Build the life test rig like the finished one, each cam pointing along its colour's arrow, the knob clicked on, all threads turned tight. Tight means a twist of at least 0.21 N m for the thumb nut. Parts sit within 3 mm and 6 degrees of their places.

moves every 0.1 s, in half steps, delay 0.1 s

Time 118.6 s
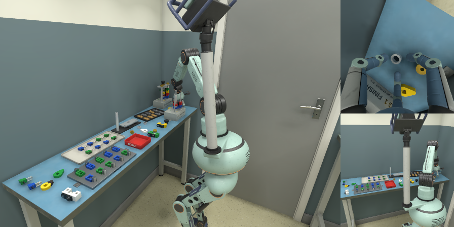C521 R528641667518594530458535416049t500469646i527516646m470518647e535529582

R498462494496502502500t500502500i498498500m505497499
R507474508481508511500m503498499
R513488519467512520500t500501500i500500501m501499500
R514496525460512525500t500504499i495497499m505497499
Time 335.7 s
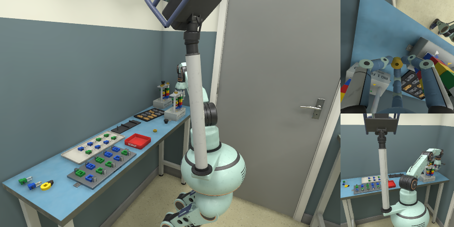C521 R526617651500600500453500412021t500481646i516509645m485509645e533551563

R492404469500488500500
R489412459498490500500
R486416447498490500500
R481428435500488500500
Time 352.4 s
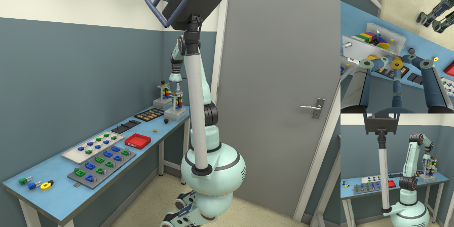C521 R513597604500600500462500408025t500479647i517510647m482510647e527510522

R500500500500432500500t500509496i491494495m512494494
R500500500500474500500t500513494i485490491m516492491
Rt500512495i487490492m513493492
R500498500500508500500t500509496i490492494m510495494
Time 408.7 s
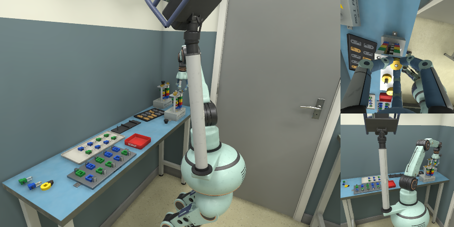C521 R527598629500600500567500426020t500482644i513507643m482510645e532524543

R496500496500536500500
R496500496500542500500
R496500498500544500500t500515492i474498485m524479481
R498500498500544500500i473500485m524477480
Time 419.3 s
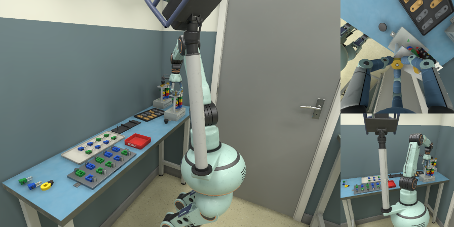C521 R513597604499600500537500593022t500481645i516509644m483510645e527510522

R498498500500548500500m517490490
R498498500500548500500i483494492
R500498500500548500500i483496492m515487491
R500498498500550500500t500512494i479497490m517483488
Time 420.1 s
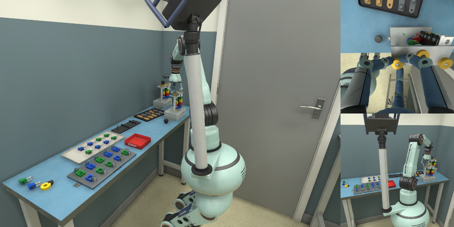C521 R513597604500600500588500547020t500483644i517502644m488515644e527510522

R500498498502538500500i471502485m516473483
R500498500502524500500i471503485m516471483
R502498498500518500500i471504486m515470484
R502498498500518500500t501516491i471506486m514469483
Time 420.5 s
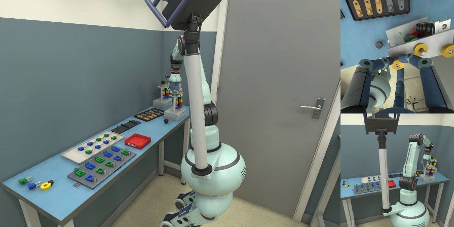C521 R513598604500600501597500524020t500483644i516501643m488516644e527510522

R502498496500518500500
R500498494500520502500t501516491i473508487m514467482
R497498492498530502500t501517491i478500488
R497498490498540500500
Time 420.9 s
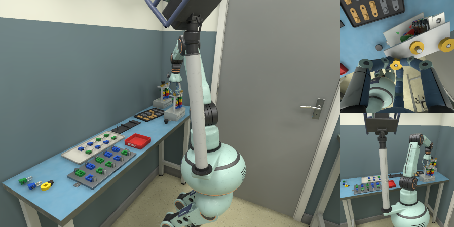C521 R513597605499600501599500510019t500482644i511509643m488515645e527510522

R497498490500536500500t501518490m513466481
R493498492500526500500t501520489i486493491
R492500495500520500500t501520490i494489496m510468483
R494500498500518500500t501522488i498484496m512473484
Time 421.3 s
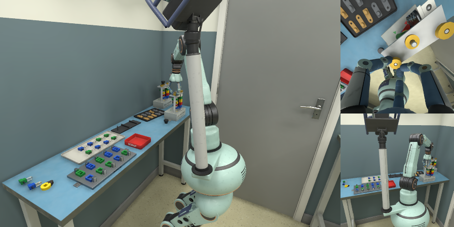C521 R514597604500600501599500487019t500480645i498516637m485507644e527510521

R494502502500516500500t501522488i499483496m516479485
R496502502500518500500t501522489i495478492m516495492
R498502500500530502500t501519490i495474491m517508496
R498502500500542502500
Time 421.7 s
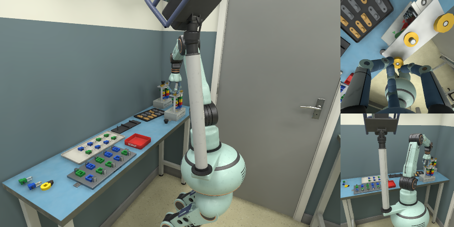C521 R513597604500600501597500474017t500483644i499518639m491489636e527510521

R498504500500550502500i493473490
R498506500500546502500t501520489i491473488
R500508500498528502500t501519490i489473486m503500499
R500510502498512500500i488476486m500500501
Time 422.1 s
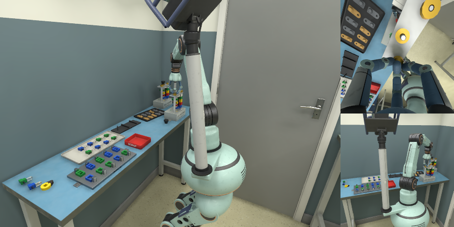C521 R513596604500600501583501445011t500486643i503518642m507496632e527509521

hold
hold
R500500502500500500500t500513493i489477488m498502502
hold
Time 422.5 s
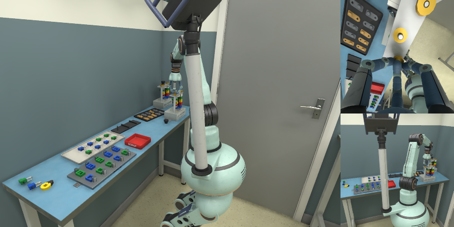C521 R513596604499600501582501443011t500486644i504518643m507496633e527509521

R500502502
hold
R500500500
hold
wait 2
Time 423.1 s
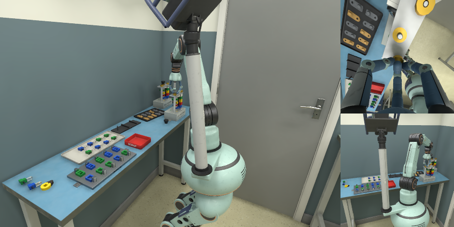C521 R513596604499600501582501443009t500486644i504517643m505498634e527509521

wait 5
Rt500512493i489481489m498500501
Rt500504497i497486495m489505506
Rt500493502i510493502m478512511
Rt500489503i516497504m475514512
Rt500488504i518498505m481511508
Rt500490503i515500503m486508505
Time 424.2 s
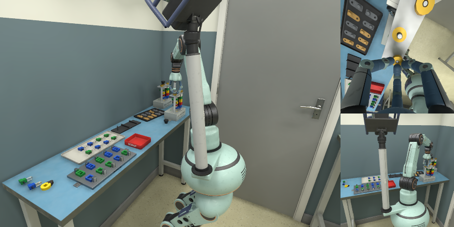C521 R513595604499600501582501443019t500479645i514514645m489506642e527509521

Rt500497501i508499501m486508505
Ri502498500m485508506
R500506500500480500500t500502499i499499499m492504502
R500512502500438500500i498499500m500499500
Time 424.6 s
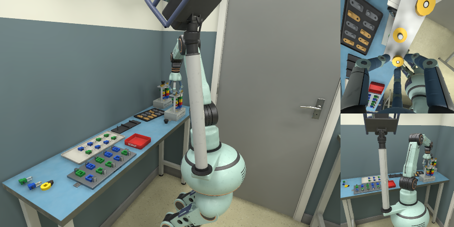C521 R513596604500600501583501444039t500474647i524513647m475515648e527509521

R500514502500404498500m503498499
R500508500500390498500i499500500m503498499
R500502500500390500500
R500500500500390500500
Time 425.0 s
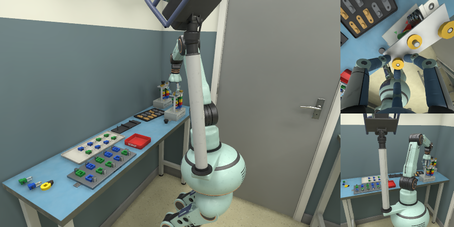C521 R513598604500600501600500510035t500475646i522512647m477513647e527510522

R502500500500388500500t500504500i495498500m505497500
R500500500500390500500
R500500500500410500500t500504500i496497500
R500500500500456498500t500504500i495497500m505497500
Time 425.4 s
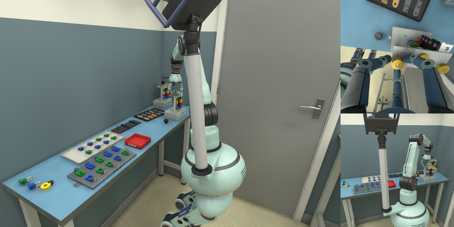C521 R513598604499600501562500579027t500478646i518511647m481511647e527510522

Rt500504500m501500500
R500500500500498500500t500502500i499499499m502500499
Rt500508496i489493493m513493493
Rt500516491i478487486m524487485
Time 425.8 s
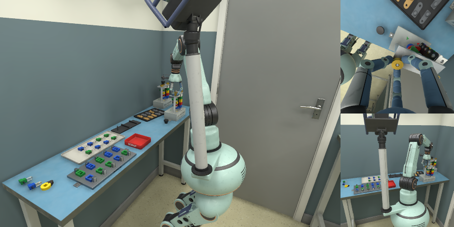C521 R513598604500600501552500586024t500481647i517510647m481510647e527510522

Rt500517491i477487486m524487486
R500498500500510500500i478488487
R500498500500530500500
R500498500500546500500
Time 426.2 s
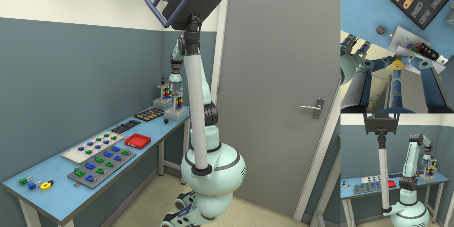C521 R513598604500600500557500582020t500482646i516508646m483509646e527510522

R500498500500550500500i478490487m522487487
R500498500500550500500t500515492i476492487m520485487
R500498500500550502500t500516492i474494486m520482486
R500498500500552502500t500518490i470494483m522479483
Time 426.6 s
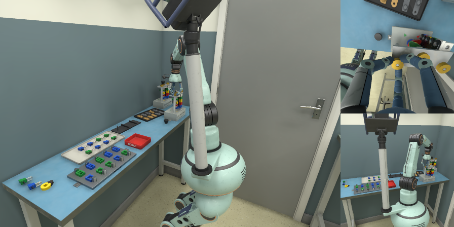C521 R513598604500600500583500556020t500483645i518504645m486513646e527510522

R500498500500552500500t500520489i467494481m523475480
R500498500500546500500t500522488i466496480m523473479
R500498500500532500500i465499480m521470479
R500498500500522500500t500522487i465501480m520468478
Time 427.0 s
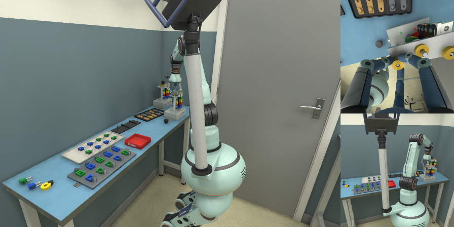C521 R513598604499600500597501525020t500483645i517500645m490517645e527510522

R502496496500518500500i467503481m519466478
R502496494500518500500i468505483m519465478
R502496494500518500500t501521488i468507483m518463477
R502496494500518500500t501521488i468509483m518462477
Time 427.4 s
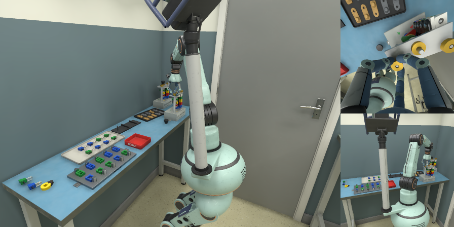C521 R513598605500600500599500512018t500484645i514498644m489518645e527510522

R501496492500518500500t501521488i468510484m517461477
R501496492500518500500
R499498490500518500500t501522487i470505484m517461476
R497498490500518500500t501522486
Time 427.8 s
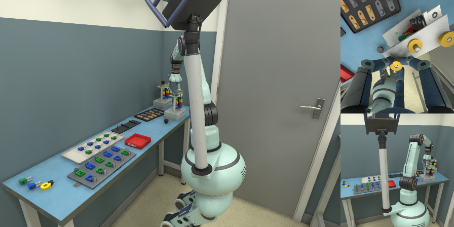C521 R513598605500600501600500499018t500483645i511508645m488516646e527510522

R497498490500518500500t501523486
R500498496500500500500
hold
hold
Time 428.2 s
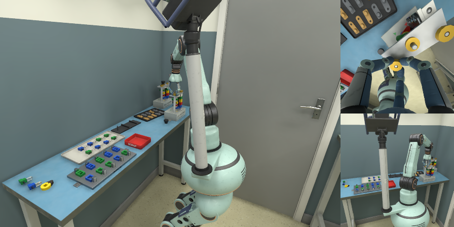C521 R513598605500600501600500495018t500483645i511509645m488516646e527510522

hold
hold
R498498494500494500500t501521488i476497486m519465478
R498496494500488500500t500510495i488500494m512484491
Rt500499500i501500500m500501500
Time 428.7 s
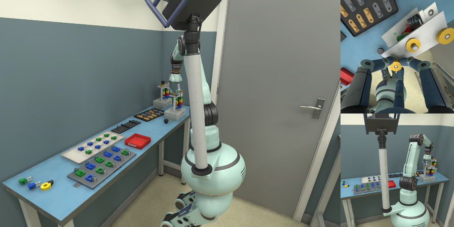C521 R513598605500600502600500498018t500483645i511509645m488516646e527510522

R498496496t500498500i502501500m498501500
R500494496t500496500i503502500m496502500
R500496498500498500500t500493500i507505500m493500500
R500496498t500492501i509505501m492499500
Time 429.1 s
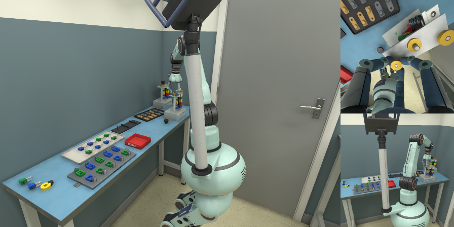C521 R513597605500600502600500500025t500479645i515510645m485519646e527510522

R500496500t500493501i510505501m491497500
R500486500t500491501i511505501m490499501
R500472500
R498448498500494500500i505502500
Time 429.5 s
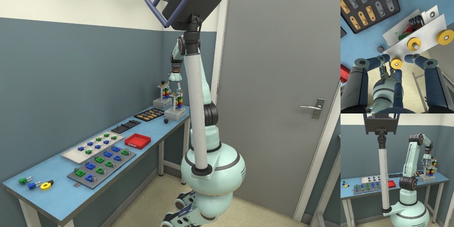C521 R513595605500600502600500501044t500469647i526516646m475516646e527509521

R496432494500490500500
R491442487500488500500m498500500
R484466477498486500500
R471502464498484500500
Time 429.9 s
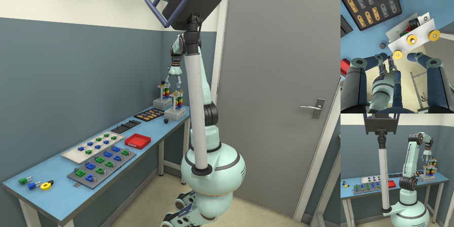C521 R512583603500600502600500508051t500466647i529517646m472517647e528507517

R462538453500482500500
R456558443500478498500
R456562443500478500500
R465568455500478500500
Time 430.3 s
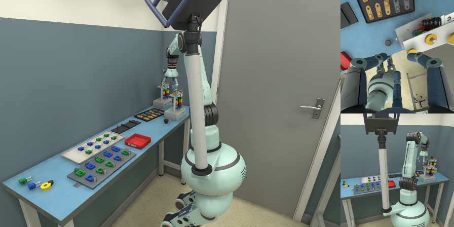C521 R503591592500600501597499523051t500466647i529517646m471517647e526505510

R476582468500478500500
R487604483500476500500
R494620494500472500500
R498618498500472500500
